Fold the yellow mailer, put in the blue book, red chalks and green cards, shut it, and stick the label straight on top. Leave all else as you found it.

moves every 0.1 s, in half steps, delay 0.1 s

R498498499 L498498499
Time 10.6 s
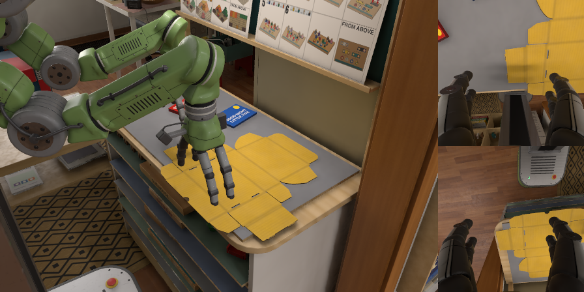C534 R490630411500600500450500586126t518426647i518574647m482574647r482426647e417592404 L466646509500600500551500414126t518574647i518426647m482426647r482574647e393602494

Lt500502499i500498499m500498499r500502499
Lt500510495i500490495m500490495r500510495
Lt500519488i500480489m500480489r500520489
Lt500522484i500476485m500476485r500524485
Lt500517486i500481487m500481487r500519487
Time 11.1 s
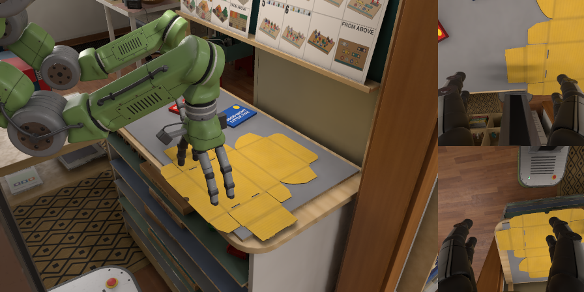C534 R490630411500600500450500586126t518426647i518574647m482574647r482426647e417592404 L466646509500600500551500414126t518592635i518408637m482408637r482592637e393602494

hold
Li500496496m500496496r500504496
hold
hold
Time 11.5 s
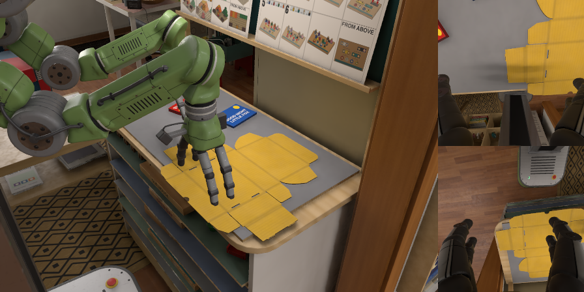C534 R490630411500600500450500586126t518426647i518574647m482574647r482426647e417592404 L466646509500600500551500414126t518601627i518398629m482398629r482602629e393602494

Rt500498499i500503499m500503499r500497499
Rt500490495i500510495m500510495r500490495
Rt500481488i500520489m500520489r500480489
Rt500478483i500524484m500524484r500476484
Rt500483485i500519486m500519486r500481486
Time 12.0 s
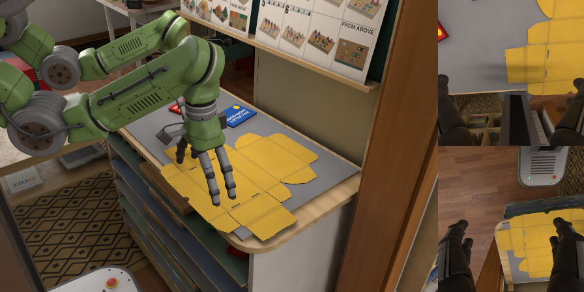C534 R490630411500600500450500586126t518412638i518588640m482588640r482412640e417592404 L466646509500600500551500414126t518601627i518398629m482398629r482602629e393602494

hold
Rt500497497
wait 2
L498500501
L496502505502500499500
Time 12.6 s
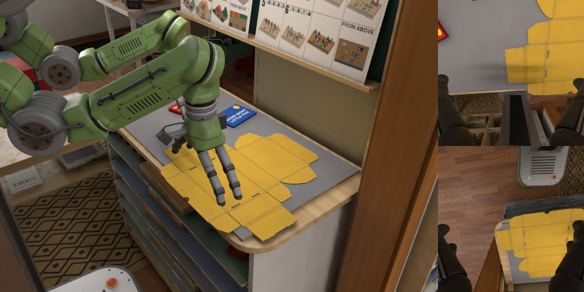C534 R490630411500600500450500586126t518400627i518601629m482601629r482399629e417592404 L466646510500600500551500414126t518601627i518398629m482398629r482602629e393602494

L497504512504500499500
L496506520507502498500
L496508530511502499500
L493510538515502498500
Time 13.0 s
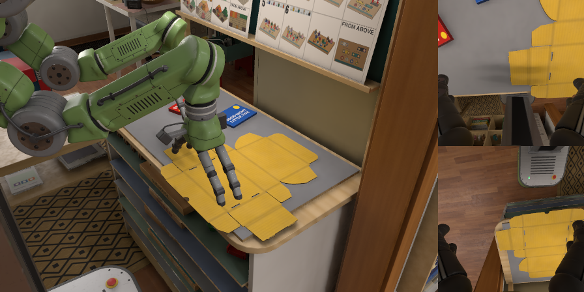C534 R490630411500600500450500586126t518400627i518601629m482601629r482399629e417592404 L466647514500600505550504413126t518601627i518398629m482398629r482602629e392603494

L492512543518502497500
L491514552520502497500
L492514558522502496500e485502500
L491512566526504495500e482500499
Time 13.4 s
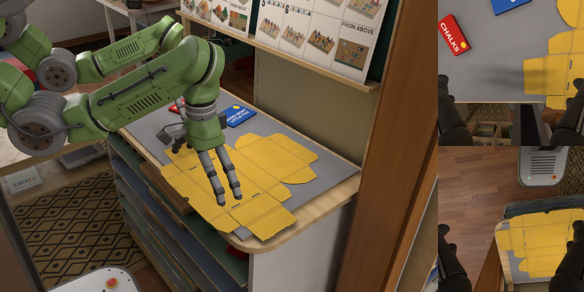C534 R490630411500600500450500586126t518400627i518601629m482601629r482399629e417592404 L465650525502598518549515414126t518601627i518398629m482398629r482602629e390604495

L490514570528506496500e478502498
L489512574531508494500e478506498
L490508576533508493500e474506497
L492506579534510491500
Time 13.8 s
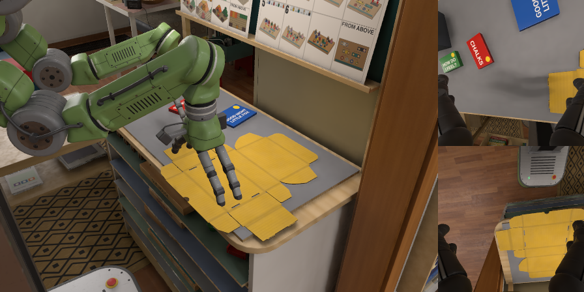C534 R490630411500600500450500586126t518400627i518601629m482601629r482399629e417592404 L463652541507592538545531417126t518601627i518398629m482398629r482602629e386605494

L492504579536512492500
L494498577536512490500
L495494574539514488500
L497492568539518488500
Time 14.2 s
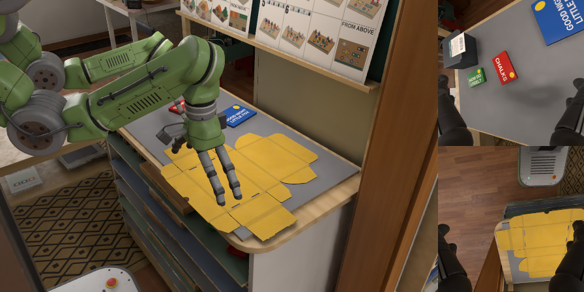C534 R490630411500600500450500586126t518400627i518601629m482601629r482399629e417592404 L462652558516579559541549423126t518601627i518398629m482398629r482602629e380606493

L501488563539522488500
L503484555537524486500
L504484543537526486500
L508482531535528485500
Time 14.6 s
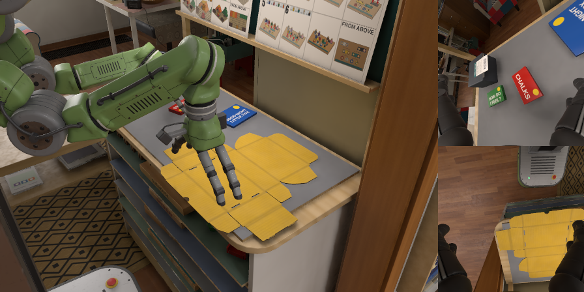C534 R490630411500600500450500586126t518400627i518601629m482601629r482399629e417592404 L463649570532560573533565432126t518601627i518398629m482398629r482602629e373608491

R498500499 L510484522534530485500
L512484510532532484500
L515484498528536481500
L518486487525538480500
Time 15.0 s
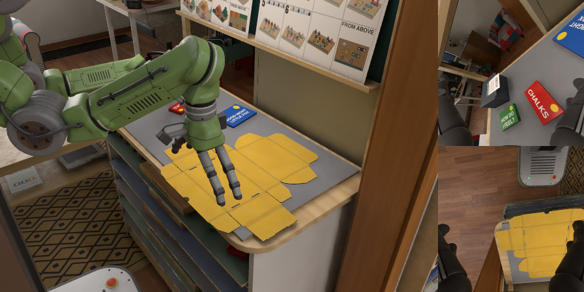C534 R490630411500600500450500586126t518400627i518601629m482601629r482399629e417592404 L467645573554539574526576441126t518601627i518398629m482398629r482602629e367609488

L521486477522538481500
L527480470522540481500
L533470466522544481500
L540456462525548480500
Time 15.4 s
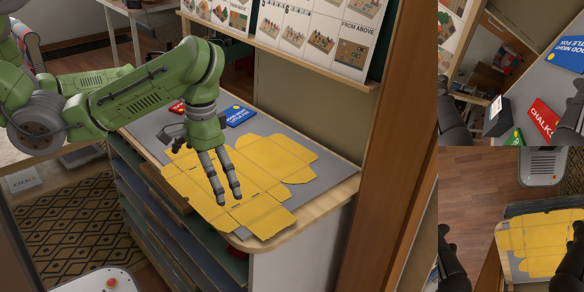C534 R490630411500600500450500586126t518400627i518601629m482601629r482399629e417592404 L474641567577520560520582447126t518601627i518398629m482398629r482602629e365607486

L546442457528552483500e521474512
L550436450531556488500e521500514
L550430450535558494500
L546424449542560500500
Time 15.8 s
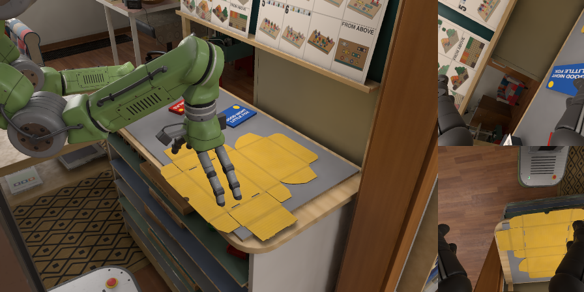C534 R489630411500600500450500586126t518400627i518601629m482601629r482399629e417592404 L485627557595503530510591461126t518601627i518398629m482398629r482602629e369604489

L535434450544558506500
L524448455546556513500e535476537
Re500500500 L509462463546556520500e536468542
L491478474546552528500
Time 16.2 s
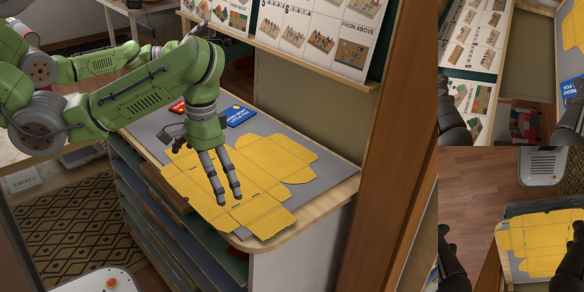C534 R490630411500600500450500586126t518400627i518601629m482601629r482399629e417592404 L490617546599509492491599492126t518601627i518398629m482398629r482602629e376599496

L474496488544546534500
L462508503541542539500
L447514516539536545500
L435516529538530548500
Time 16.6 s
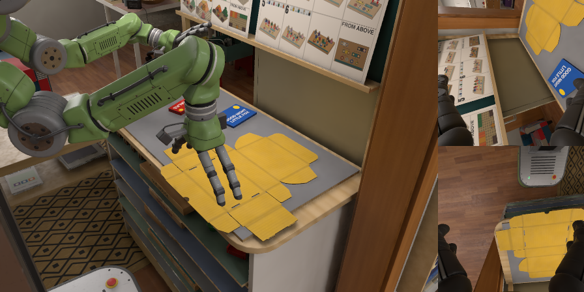C534 R490630411500600500450500586126t518400627i518601629m482601629r482399629e417592404 L483619545587540471467591526126t518601627i518398629m482398629r482602629e381594503

L423514542536526548500
L415512550534520549500
L409506557531516551500
L406500560527512550500
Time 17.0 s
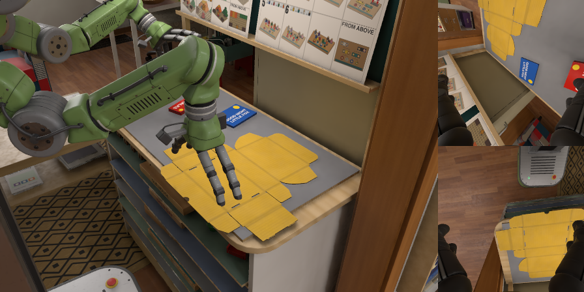C534 R489630411500600500450500586126t518400627i518601629m482601629r482399629e417592404 L465623555562573473445566551126t518601627i518398629m482398629r482602629e383589509

L403492561525508549500
L404486560524504547500
L407478556523502544500
L410474551520502539500
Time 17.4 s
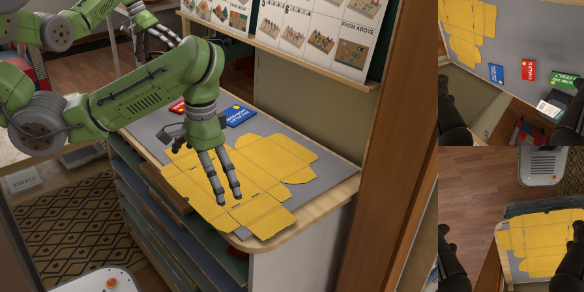C534 R490630411500600500450500586126t518400627i518601629m482601629r482399629e417592404 L444621567534593484431536562126t518601627i518398629m482398629r482602629e384583513

L416472546519500537500
L424472540515498534500
L432470534513498529500
L442472527512498524500
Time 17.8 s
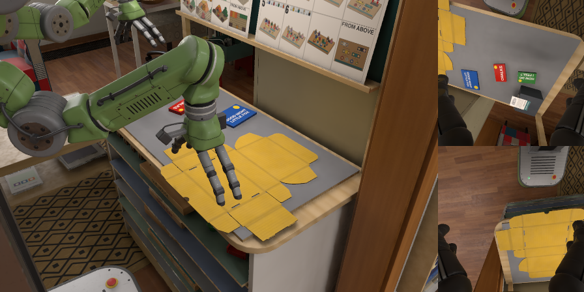C534 R489630411500600500450500586126t518400627i518601629m482601629r482399629e417592404 L427616576512599495425513564126t518601627i518398629m482398629r482602629e384577515

L453476520509498519500
L465480515506498514500
L476486510505498510500
L486492504502500507500
